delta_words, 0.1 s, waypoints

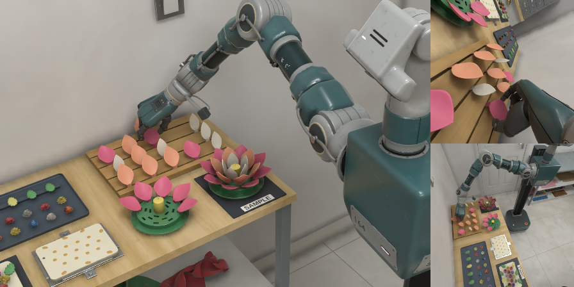R -226 984 1478, -26 89 37, -85 -2 -53, 27, tips 15 18 124, 15 75 126, 6 45 64, -10 41 57, -22 41 52. Base. Camera 1035, -3 57 82, 100 5 0

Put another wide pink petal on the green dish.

R up 1 near 1 tipaway 0 close 15t500508499i501493499m500500500r500499501l501499501 B500500500
